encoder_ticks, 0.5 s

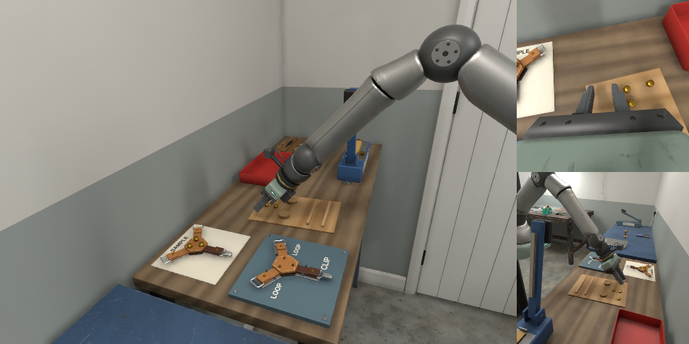R joints 17 50 9 89 -76 2 -112, 754 -121 42, 65 -6 -76, -10 -100 0, 31. Torso joints 542. Base. Camera 409 617 516, 39 -82 -41, -91 -41 -5
2236,2619,2147,3064,1179,2067,773,31,542,0,0,2048

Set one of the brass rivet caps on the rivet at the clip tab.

2255,2614,2149,3074,1171,2056,767,31,542,0,0,2048
